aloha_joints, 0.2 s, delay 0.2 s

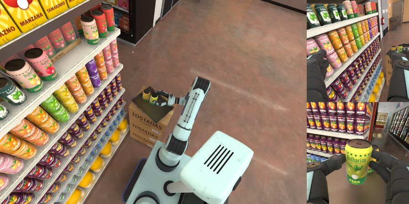R joints 85 31 -1 119 48 97 -110, 360 -590 964, 95 26 -17, 26 -97 1, 57, tips 0 -39 176, 15 40 178, -15 40 178. L joints 11 -22 -22 110 29 97 -50, 411 324 1431, 61 -78 -14, -79 -59 -19, 152, tips 0 92 177, 15 -91 178, -15 -91 178. Torso joints 526. Camera 168 130 2042, 15 -52 -84, -89 -44 11
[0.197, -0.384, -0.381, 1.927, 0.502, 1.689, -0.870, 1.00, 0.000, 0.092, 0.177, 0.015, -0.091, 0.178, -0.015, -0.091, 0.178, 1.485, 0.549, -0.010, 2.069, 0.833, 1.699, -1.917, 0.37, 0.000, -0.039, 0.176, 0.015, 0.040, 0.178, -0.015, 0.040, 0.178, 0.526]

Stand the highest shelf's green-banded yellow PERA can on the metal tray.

[0.197, -0.384, -0.381, 1.928, 0.503, 1.688, -0.870, 1.00, 0.000, 0.092, 0.177, 0.015, -0.091, 0.178, -0.015, -0.091, 0.178, 1.483, 0.555, -0.014, 2.069, 0.835, 1.693, -1.913, 0.28, 0.000, -0.009, 0.166, 0.015, 0.017, 0.172, -0.015, 0.016, 0.172, 0.526]
